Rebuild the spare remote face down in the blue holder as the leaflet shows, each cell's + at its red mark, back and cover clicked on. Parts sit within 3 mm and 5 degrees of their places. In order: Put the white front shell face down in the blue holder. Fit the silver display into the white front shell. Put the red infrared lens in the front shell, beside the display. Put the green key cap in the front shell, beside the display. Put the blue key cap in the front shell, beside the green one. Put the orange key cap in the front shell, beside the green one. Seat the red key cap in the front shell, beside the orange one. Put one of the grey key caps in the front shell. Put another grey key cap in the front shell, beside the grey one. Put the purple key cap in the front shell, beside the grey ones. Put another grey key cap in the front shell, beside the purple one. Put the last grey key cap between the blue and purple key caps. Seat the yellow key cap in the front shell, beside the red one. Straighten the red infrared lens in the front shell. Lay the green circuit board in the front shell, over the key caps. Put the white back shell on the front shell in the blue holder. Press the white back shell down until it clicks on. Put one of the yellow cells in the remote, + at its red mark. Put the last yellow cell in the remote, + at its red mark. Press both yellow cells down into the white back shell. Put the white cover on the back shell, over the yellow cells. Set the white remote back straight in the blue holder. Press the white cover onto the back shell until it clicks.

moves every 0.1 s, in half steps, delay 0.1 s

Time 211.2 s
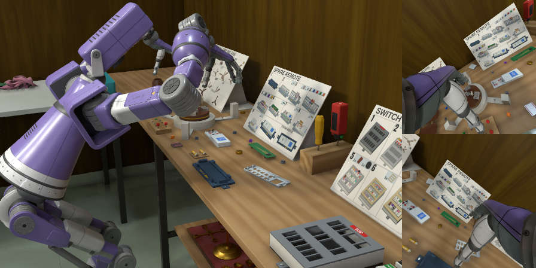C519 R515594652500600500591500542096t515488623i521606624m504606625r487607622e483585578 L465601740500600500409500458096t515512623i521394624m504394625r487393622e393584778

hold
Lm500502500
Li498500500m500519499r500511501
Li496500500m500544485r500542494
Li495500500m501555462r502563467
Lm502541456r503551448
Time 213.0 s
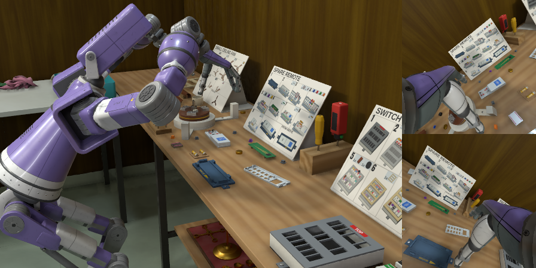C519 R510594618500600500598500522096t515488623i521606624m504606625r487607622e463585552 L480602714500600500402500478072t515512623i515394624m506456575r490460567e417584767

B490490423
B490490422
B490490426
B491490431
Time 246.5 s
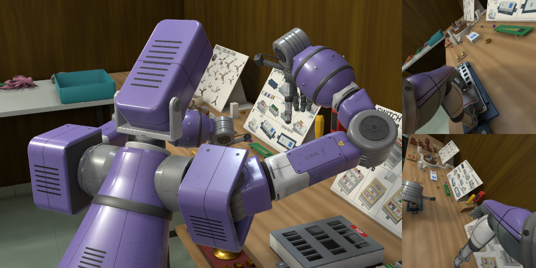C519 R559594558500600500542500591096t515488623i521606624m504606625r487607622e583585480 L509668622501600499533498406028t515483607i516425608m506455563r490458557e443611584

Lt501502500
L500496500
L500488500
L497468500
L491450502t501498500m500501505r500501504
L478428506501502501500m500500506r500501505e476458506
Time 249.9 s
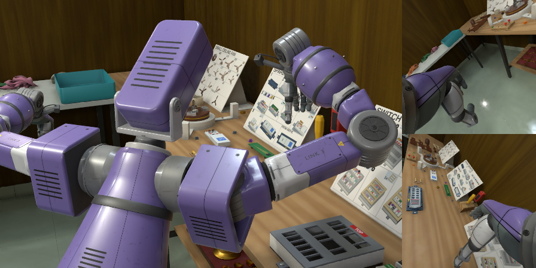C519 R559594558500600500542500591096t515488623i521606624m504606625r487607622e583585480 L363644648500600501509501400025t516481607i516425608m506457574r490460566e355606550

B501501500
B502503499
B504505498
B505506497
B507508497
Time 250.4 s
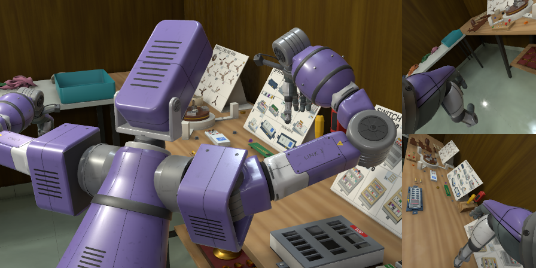C519 R559594559500600500542500591096t515488623i521606624m504606625r487607622e583585482 L363644650500600501509501400025t516481607i516425608m506457574r490460566e355606552

B508510496
B510513496
B511514495
B513516494
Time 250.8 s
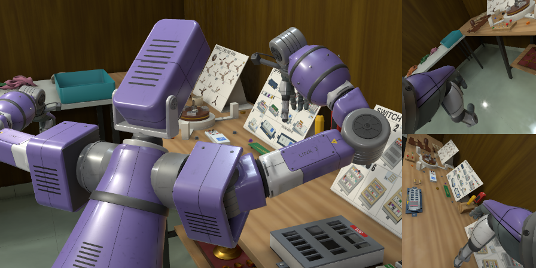C519 R557594562500600500543500590096t515488623i521606624m504606625r487607622e580585486 L362644656500600501508501400025t516481607i516425608m506457574r490460566e353606559

B514518493
B515520493
B516521492
B518523491
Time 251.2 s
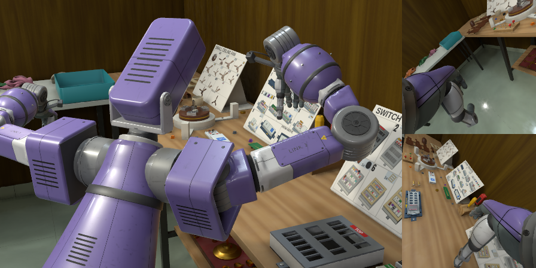C519 R555594569500600500545500589096t515488623i521606624m504606625r487607622e576585492 L361644666500600501506501400025t516481607i516425608m506457574r490460566e350606570

B519525491
B521526490
B522527490
B523528489
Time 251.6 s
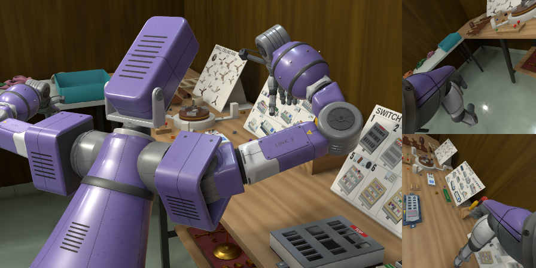C519 R552594578500600500548500588096t515488623i521606624m504606625r487607622e570585501 L361644681500600501503501400025t516481607i516425608m506457574r490460566e347606585

B524530489
B525532488
B526534487
B527534487
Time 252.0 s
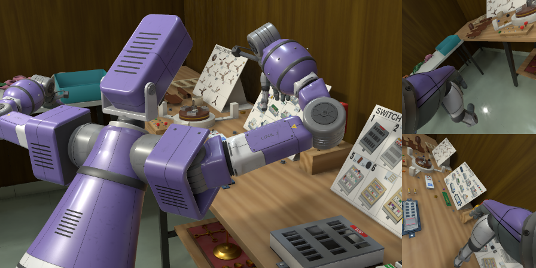C519 R548594589500600500550500586096t515488623i521606624m504606625r487607622e564585512 L361644698500600501500501400025t516481607i516425608m506457574r490460566e344606604

B528536487
B528536487
B529537486
B530537486
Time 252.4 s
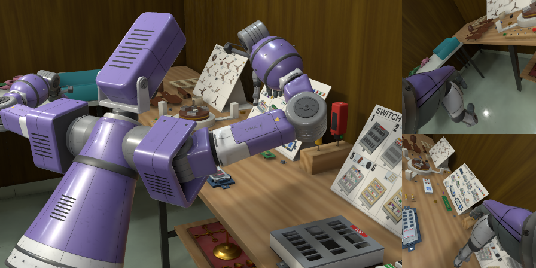C519 R544594603500600500554500584096t515488623i521606624m504606625r487607622e557585525 L361644719500600501496501400025t516481607i516425608m506457574r490460566e340606625

B531539485
B532540485
B533541484
B533541485
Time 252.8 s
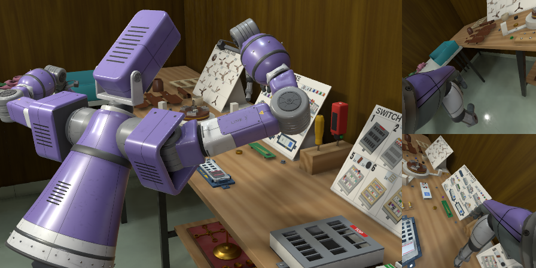C519 R541594617500600500557500582096t515488623i521606624m504606625r487607622e550585539 L363644741500600501492501400025t516481607i516425608m506457574r490460566e338606649

B533541484
B533541485
B534543484
B534543484
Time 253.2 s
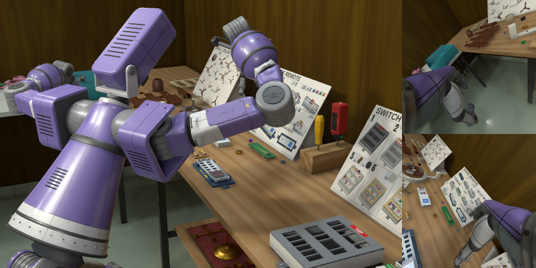C519 R538594633500600500561500579096t515488623i521606624m504606625r487607622e543585555 L366644764500600501487501401025t516481607i516425608m506457574r490460566e337606674

B534542484
B534542484
B533542484
B533542484
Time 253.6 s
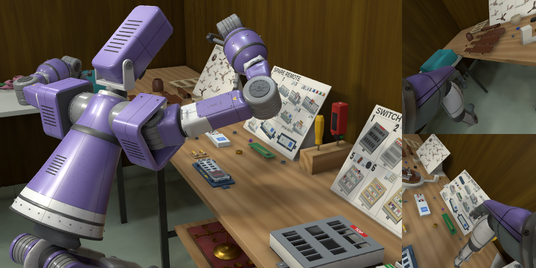C519 R535594650500600500565500576096t515488623i521606624m504606625r487607622e537585571 L370644789500600501482501402025t516481607i516425608m506457574r490460566e336606700

B534542484
B534542484
B533542484
B532541484
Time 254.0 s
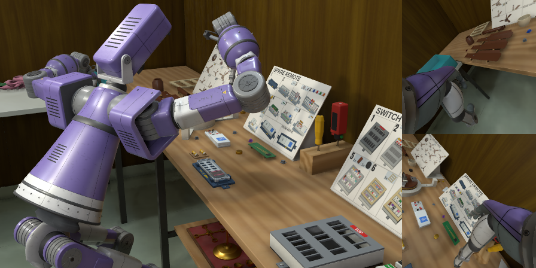C519 R534594666500600500568500573096t515488623i521606624m504606625r487607622e532585587 L375644813500600501478501402025t516481607i516425608m506457574r490460566e337606725

B532541485
B532540485
B531539486
B531538485
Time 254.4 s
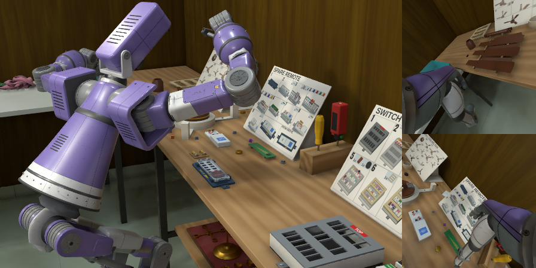C519 R533594681500600500571500570096t515488623i521606624m504606625r487607622e528585603 L381644835500600501474501404025t516481607i516425608m506457574r490460566e339606749

B530537486
B529537486
B528535487
B527534487
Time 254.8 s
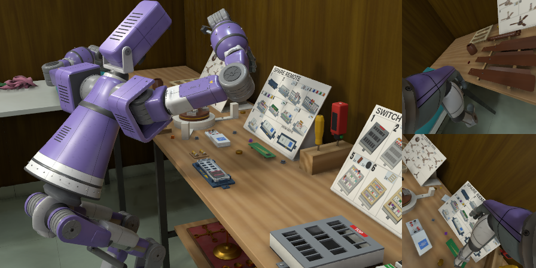C519 R533594696500600500574500567096t515488623i521606624m504606625r487607622e524585617 L387644856500600501470501405025t516481607i516425608m506457574r490460566e342606771

B526533488
B525532488
B524531488
B524530489
